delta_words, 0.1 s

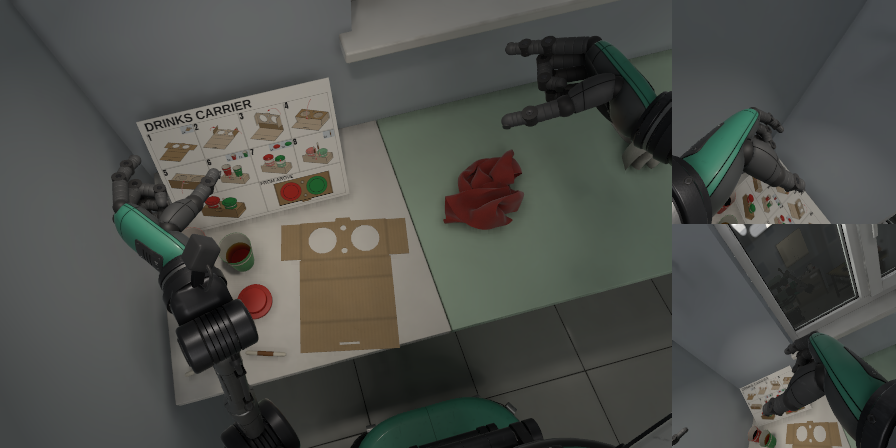R 183 416 367, -92 35 19, 18 -5 98, 60, tips 15 -5 125, 15 96 127, 6 44 75, -10 40 66, -21 39 60. L -228 472 298, 6 26 96, 97 20 -12, 57, tips 15 5 125, 15 -91 125, 6 -44 75, -10 -40 66, -21 -39 59. Base. Camera 1035, -5 90 42, 100 5 0

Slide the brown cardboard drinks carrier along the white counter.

R left 17 down 42 away 19 tipaway 1 ccw 1 tipright 6 close 12t500509498i500493498m500500500r500500500l500500500 L right 13 down 32 away 19 tipnear 8 cw 6 tipleft 6 close 13t500491498i500510486m500500500r500500500l501500500 B500500500
